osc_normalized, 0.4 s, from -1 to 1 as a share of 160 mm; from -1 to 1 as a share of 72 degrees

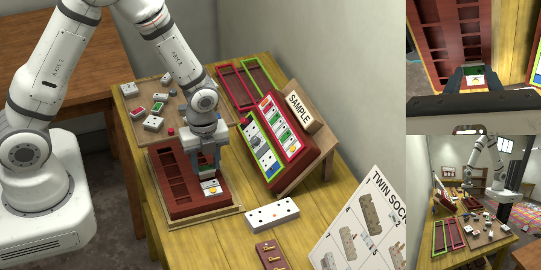R 457 3 94, 0 0 -100, 100 0 0, 42. Base. Camera 177 -1162 1225, 18 74 -65, 96 -28 -6

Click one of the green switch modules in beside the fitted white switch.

[-0.003, -0.004, -0.086, 0.000, 0.000, 0.000, 0.41, 0.000, 0.000, 0.000]
